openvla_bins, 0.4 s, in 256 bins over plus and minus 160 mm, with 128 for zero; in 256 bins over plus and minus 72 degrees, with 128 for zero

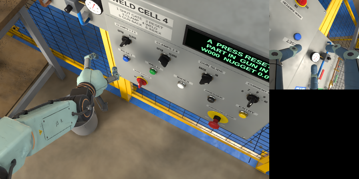R -112 -73 953, 19 -50 84, -98 -14 14, 66, tips 0 -43 146, 35 20 146, -35 20 146. Camera 1941, -5 -42 -91

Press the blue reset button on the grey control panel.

130 128 136 135 126 125 128 128 128 128 128 128 128 128 128 128
